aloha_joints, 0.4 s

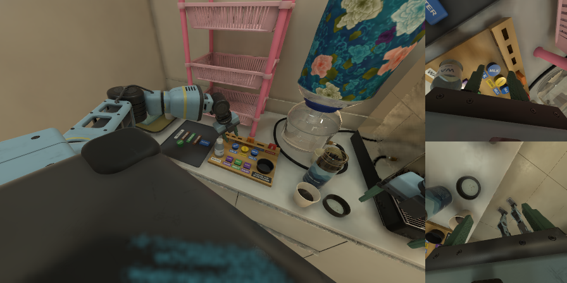R joints 89 43 -77 102 86 -98 92, 450 -216 161, 0 0 -100, -56 -83 0, 100. L joints 90 53 -94 89 83 -60 101, 547 310 82, 31 -17 -94, 84 -42 35, 47. Torso joints 519. Base. Head 39 43. Camera 73 52 549, 57 45 -68, 62 -78 0
[1.570, 0.933, -1.644, 1.560, 1.453, -1.043, 1.759, 0.43, 1.547, 0.754, -1.352, 1.782, 1.496, -1.709, 1.607, 0.91, 0.519, 0.000, 0.000, 0.000, 0.672, 0.753]

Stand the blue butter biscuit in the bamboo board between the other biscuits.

[1.442, 1.075, -1.523, 1.396, 1.883, -1.077, 1.631, 0.43, 1.547, 0.754, -1.352, 1.783, 1.495, -1.710, 1.608, 0.91, 0.519, 0.000, 0.000, 0.000, 0.671, 0.753]
